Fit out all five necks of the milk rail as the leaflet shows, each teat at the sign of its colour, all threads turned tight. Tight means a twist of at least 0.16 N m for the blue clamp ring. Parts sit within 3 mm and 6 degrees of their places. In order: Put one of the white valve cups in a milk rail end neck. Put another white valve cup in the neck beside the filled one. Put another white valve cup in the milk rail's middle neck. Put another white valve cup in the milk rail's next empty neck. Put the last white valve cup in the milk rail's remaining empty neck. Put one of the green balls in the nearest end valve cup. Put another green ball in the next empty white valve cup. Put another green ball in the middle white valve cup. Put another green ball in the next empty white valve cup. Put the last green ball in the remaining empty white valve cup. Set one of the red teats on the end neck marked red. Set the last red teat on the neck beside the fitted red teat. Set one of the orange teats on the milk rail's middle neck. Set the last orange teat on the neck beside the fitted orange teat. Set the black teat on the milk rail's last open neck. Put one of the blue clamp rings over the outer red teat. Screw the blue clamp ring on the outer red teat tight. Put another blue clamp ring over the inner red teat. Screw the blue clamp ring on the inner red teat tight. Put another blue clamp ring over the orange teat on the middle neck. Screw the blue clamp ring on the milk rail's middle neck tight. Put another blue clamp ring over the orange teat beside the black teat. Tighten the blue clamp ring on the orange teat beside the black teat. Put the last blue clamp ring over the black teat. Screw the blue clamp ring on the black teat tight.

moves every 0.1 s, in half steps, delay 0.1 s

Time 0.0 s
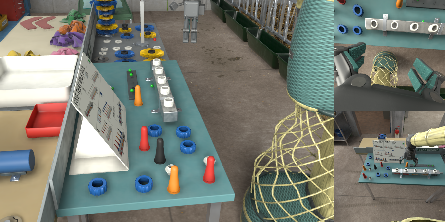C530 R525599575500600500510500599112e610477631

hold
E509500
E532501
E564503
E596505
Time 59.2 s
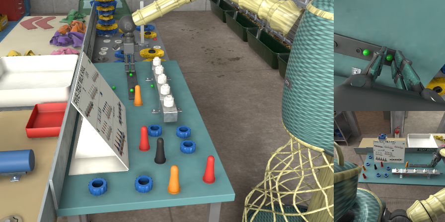C530 R455669662500600500487500599012e565563672

R500500498500500500496
hold
hold
R502484498
R506466497
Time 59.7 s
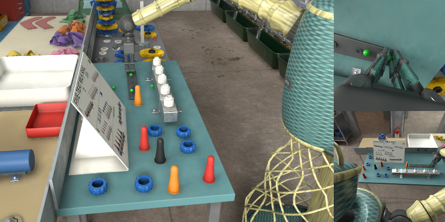C530 R455669662500600500487500599012e565562672

R524438496
R546420496e559470531
R572422493e580474543
R594436491e595484549
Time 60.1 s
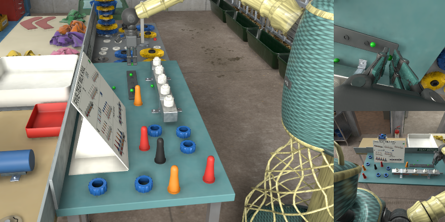C530 R462655662499600500487500599011e577556679

R601452489e601498551
R601464487e597510547
R587478490e580520539
R566492492
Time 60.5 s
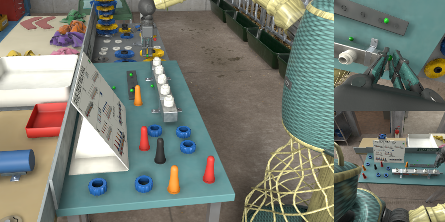C530 R483645659499600500487500599011e598558689

R540508494
R518516496
R506512497
R502506498
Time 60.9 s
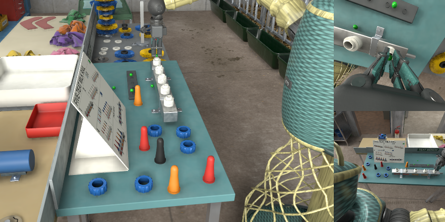C530 R491647658500600500487500599011e603561691

hold
hold
hold
R500500500500500500522
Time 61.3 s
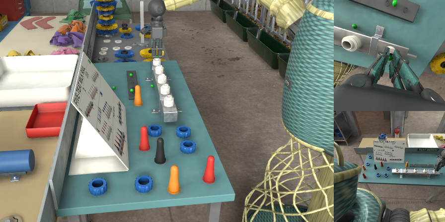C530 R491647659500600500487500599011e603561691

hold
hold
hold
R500496498
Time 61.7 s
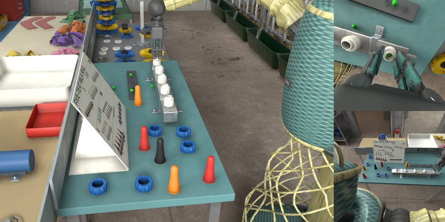C530 R491648659500600500487500599034e603561691

R498484496
R487474493
R458482484
R427500475e424468463
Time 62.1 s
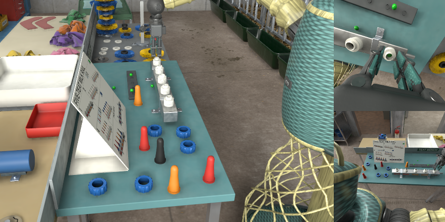C530 R487644657500600500487500599034e598557689

R405524467e399474449
R396544465e386486440
R405550469e398500443
R421548473e417510451
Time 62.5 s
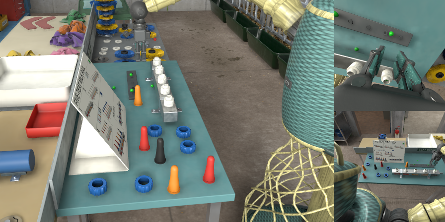C530 R465652650501600500487500599034e575554677

R448538483e445512467
R469528491e470512483
R487516495
hold
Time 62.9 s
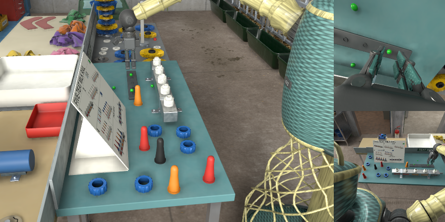C530 R457659648501600500487500599034e566556671

R500500500
R500500500
hold
hold
hold
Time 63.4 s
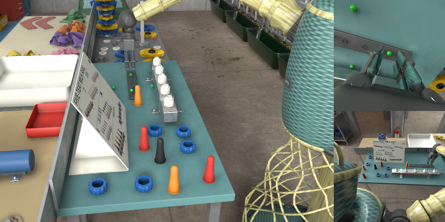C530 R457659648500600500487500599034e566557671

hold
hold
R504512500
R506526499
R506536499
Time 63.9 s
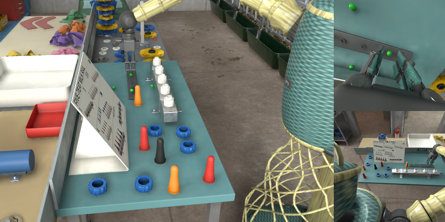C530 R458662648500600500487500599034e566557671

R502536498
R500528498
R500516498500500500475
hold
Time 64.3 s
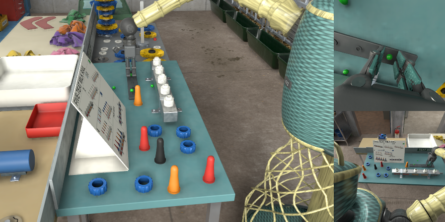C530 R458669648501600500487500599032e564559671

R502500500
hold
hold
hold
R502482498500500500497e507500505
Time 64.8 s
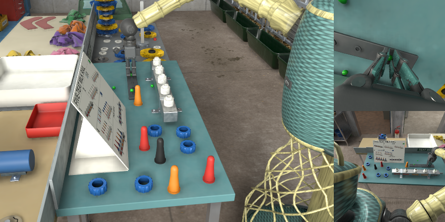C530 R458669648500600500487500599012e564560671

R506462495500500500497
R525438488500500502497
R548420475502500500505
R575422465e569468534
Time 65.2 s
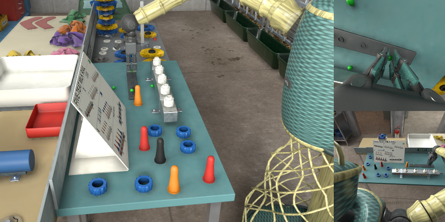C530 R462659647499600500487500599012e571554674

R593440459500500498500
R600456455
R600466455e576496537
R587478460e561506530
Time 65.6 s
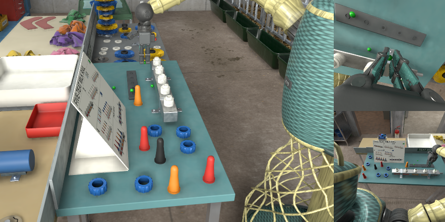C530 R482647637499600500487500599012e589551683

R569490467e544510522
R542506480
R519518490
R506516495
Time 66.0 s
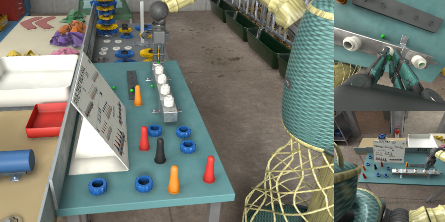C530 R494646632500600500487500599012e595553686

R502508498
hold
hold
R500500498500500500522
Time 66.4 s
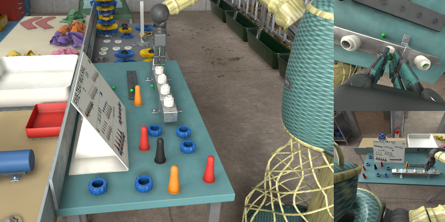C530 R495648632500600500487500599012e595553686

hold
hold
hold
R498492498
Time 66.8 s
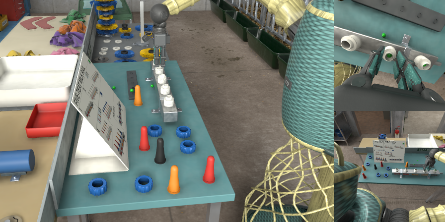C530 R495648632500600500487500599034e595553686

R494480497
R473476488
R442484479e445476467
R413502472e417476451
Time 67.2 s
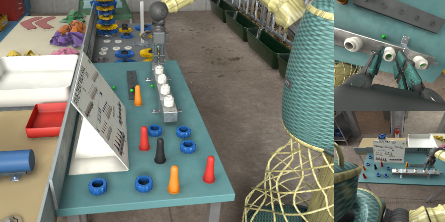C530 R490644630500600500487500599034e589549682

R397520467e400486441
R392528464e395494433
R392534464e397504431
R392536464e403516433
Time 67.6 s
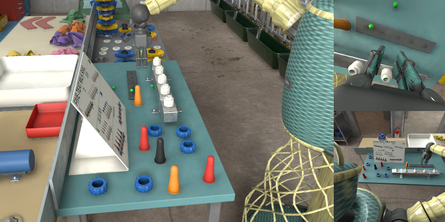C530 R468648623501600500487500599034e566548668

R394540466e407526430
R403540469e418532435
R419536473e433532444
R442530481e454524458
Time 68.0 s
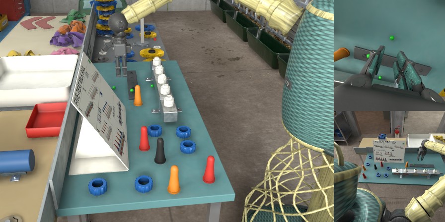C530 R445657616501600500487500599034e547554653

R465524489e472520475
R482516496
R494508499
R498502498
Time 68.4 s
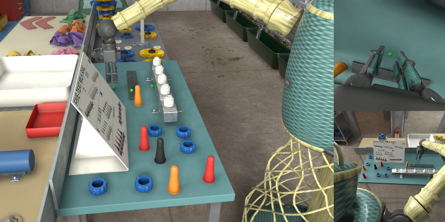C530 R438662614501600500487500599034e543557649

hold
hold
hold
hold
hold
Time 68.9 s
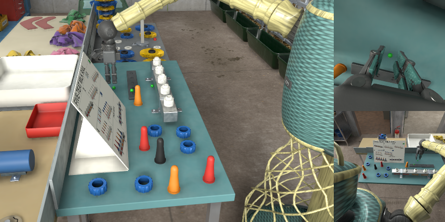C530 R438662614500600500487500599034e542557649

R509504505
R515512511
R513522509
R504530502
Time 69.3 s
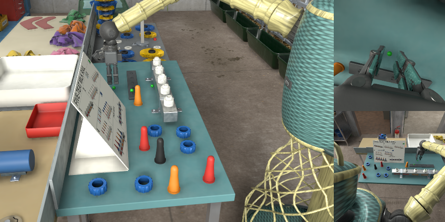C530 R440665615500600500487500599034e544558650

R500532498
R500530498
R502520500e498514502
R502510500500500500475
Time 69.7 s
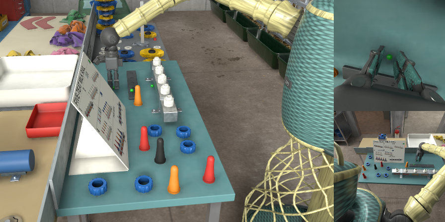C530 R440671615500600500487500599034e542561650

R500504500
hold
hold
hold
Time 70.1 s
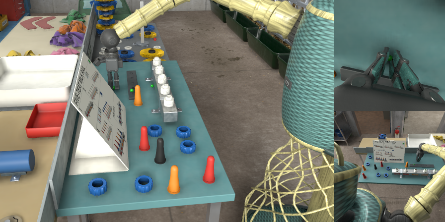C530 R440672615500600500487500599012e542562650

hold
R506482497500500500497
R514464497500500500497
R543446492500500500497
R575438485500500500497e556450543
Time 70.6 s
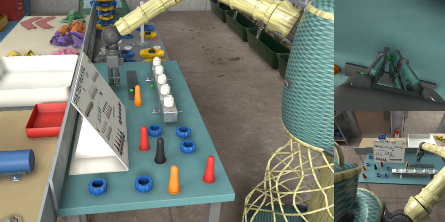C530 R444665615500600500487500599012e546556653

R597438481500500500497e571450554
R608446478500500500497e575456553
R614454475500500498497e577462551
R616456477500500498497e577468547
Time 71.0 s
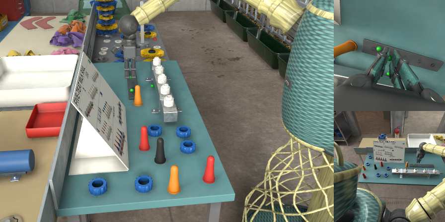C530 R467653610499600500487500599012e563546664

R616460477500500498497e576474545
R614464477500500498497e572484542
R599474481500500496497e562492536
R577486485500500496497e547498528
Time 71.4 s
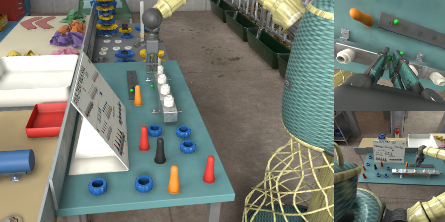C530 R491646606499600500487500599012e579542674

R549502489500500498497
R526514494500500498497
R510514497500500498497
R502508498500500498497
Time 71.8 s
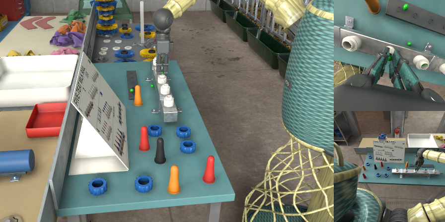C530 R498648604500600500487500599012e582543676

R500502498500500498497
R500498498500500500497
R500498500500500500497
R502500500500500500497
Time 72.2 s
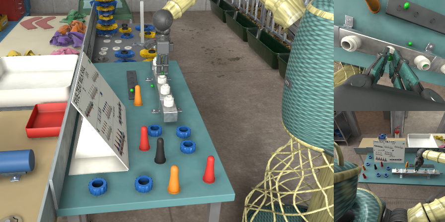C530 R498648604500600500487500599012e582542676

R502500498500500500497
R500500498500500500497
R500498498500500500522
hold
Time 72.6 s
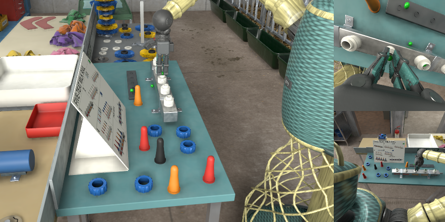C530 R498648604500600500487500599015e582542676

hold
R500500500
R498492500
R494478499
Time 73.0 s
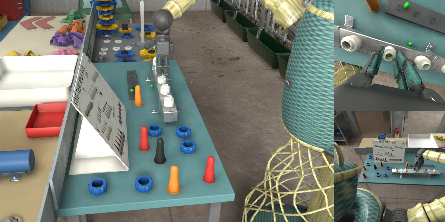C530 R498647604500600500487500599034e582542676

R472476497e487492489
R439490496e459494474
R411514494e432498456
R393538492e415510446
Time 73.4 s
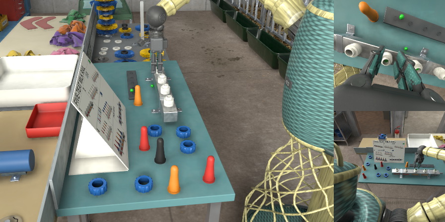C530 R486645604501600500487500599034e574541670

R393548492e415520446
R405550493e423526451
R431544496e444524463
R458534498e466520477
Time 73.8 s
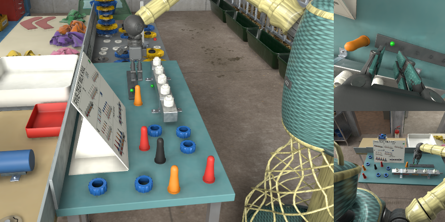C530 R465656603501600500487500599034e557546659

R480522498e483512490
R492512499e492508497
hold
hold
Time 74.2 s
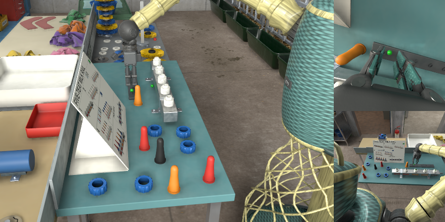C530 R462659602500600500487500599034e554548658

hold
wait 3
R502512500
R502528502
R502538500
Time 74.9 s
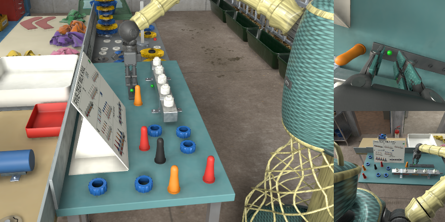C530 R463661603500600500487500599034e554549658

R502536500
R502526500
R500516498500500500475e496510500
R500508498e498508502
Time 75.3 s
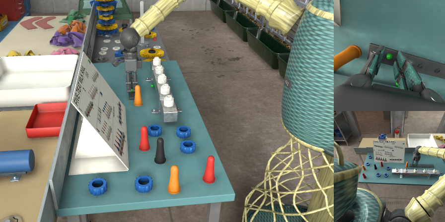C530 R463668603500600500487500599034e552552657

R500502500e500504502
hold
hold
hold
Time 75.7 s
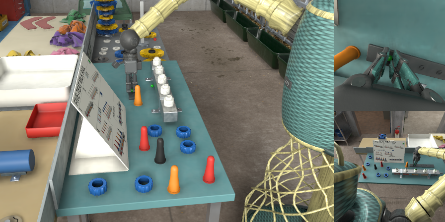C530 R463669603500600500487500599012e552552657

R500500500500500502497
R500500500500500502497
R502498498500500500497
R502498498500500500505
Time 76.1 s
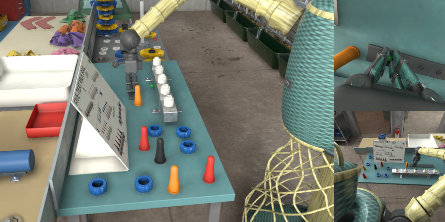C530 R463669603500600500487500599012e552552657

hold
hold
R502480498
R507458493
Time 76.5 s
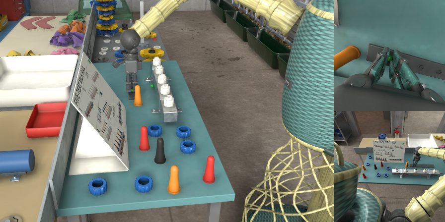C530 R463667603499600500487500599012e553551658

R530432479e527466510
R555416463e539456514
R577420447e543450514
R595434437e541452510
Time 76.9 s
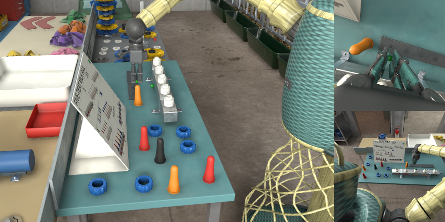C530 R474651595499600500487500599012e561541660

R602448432e537458507
R604460432e530466503
R593480439e520476500
R576500451500500496500e508486495
